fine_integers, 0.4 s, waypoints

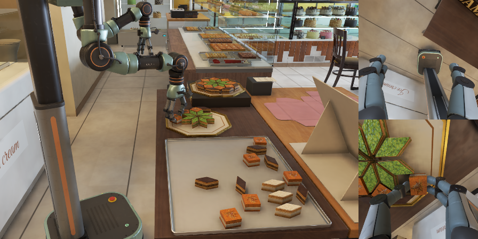R 351 -276 38, 0 0 -100, -95 -32 0, 30, tips 0 -23 145, 12 23 146, -12 23 146. L 436 219 202, 0 0 -100, 0 -100 0, 126, tips 0 75 145, 12 -74 147, -12 -74 147. Base. Camera -223 -1297 546, 46 79 -41, 87 -50 1
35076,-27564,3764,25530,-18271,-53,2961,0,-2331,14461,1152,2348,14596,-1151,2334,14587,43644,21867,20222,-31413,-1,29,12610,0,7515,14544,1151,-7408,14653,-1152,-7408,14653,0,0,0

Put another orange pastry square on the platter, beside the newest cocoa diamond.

35265,-27499,3039,25532,-18268,-24,1515,0,-1622,14265,1151,1748,14438,-1151,1735,14428,43685,21905,20199,-31417,-1,17,12610,0,7516,14544,1152,-7410,14652,-1151,-7410,14652,-3,30,-6
